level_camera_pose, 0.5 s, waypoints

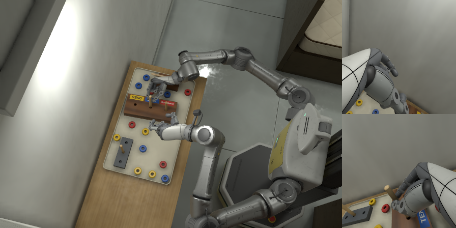R -60 1600 719, -44 53 -73, -85 2 53, 0, tips 17 39 134, 18 62 135, 7 49 68, -11 46 60. L -12 1328 515, -36 57 74, 90 0 44, 27, tips 15 -21 123, 16 -81 124, 7 -47 80, -11 -43 71. Camera 2517, 2 93 37, 100 -2 0
R485900430456553427415502553000t500500500i500500500m500500500r500500500 L497832379464557574590500544027t500500500i500500500m500500500r500500500

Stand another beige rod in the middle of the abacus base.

R485906430457553427415503553000t501510496i501491497 Li500499499r500500499
